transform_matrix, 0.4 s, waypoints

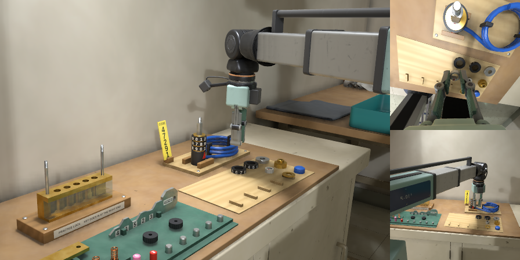R 728 -351 97, 0 0 -100, 28 -96 0, 21. Base. Camera 159 579 412, 58 -77 -27, -79 -61 4
matrix: 0.960 0.280 0.002 0.728 0.280 -0.960 -0.004 -0.351 0.001 0.005 -1.000 0.097; gripper: 0.021
base: 0.000 0.000 0.000

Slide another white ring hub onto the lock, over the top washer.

matrix: 0.950 0.311 0.000 0.828 0.311 -0.950 -0.003 -0.328 -0.001 0.003 -1.000 0.163; gripper: 0.013
